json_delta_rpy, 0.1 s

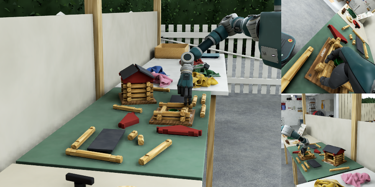R 337 -347 66, 2 1 -100, 30 95 1, 47, tips 15 15 124, 23 71 125, 6 84 126, -10 43 56, -22 42 51. Base. Camera 811 1352 524, -13 -96 -23, -99 14 -1

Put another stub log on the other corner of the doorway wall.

{"arm": {"position": {"x": -0.1, "y": -0.4, "z": -2.6}, "grip": 0.34}}
